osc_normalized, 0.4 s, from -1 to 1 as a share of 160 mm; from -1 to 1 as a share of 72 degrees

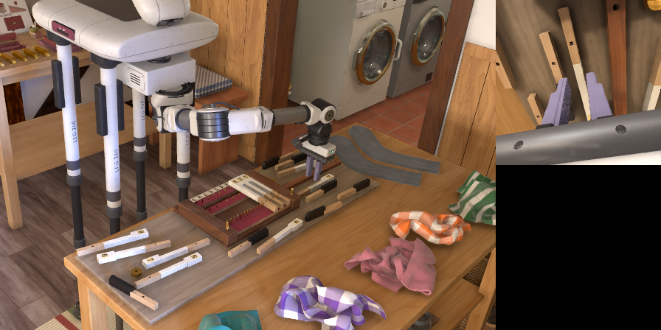R 665 233 76, 0 0 -100, -100 -1 0, 21. Base. Camera 1625 -1131 1043, -58 64 -50, 71 70 7

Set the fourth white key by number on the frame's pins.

[0.002, 0.001, -0.151, 0.000, 0.000, 0.000, 0.61, 0.000, 0.000, 0.000]
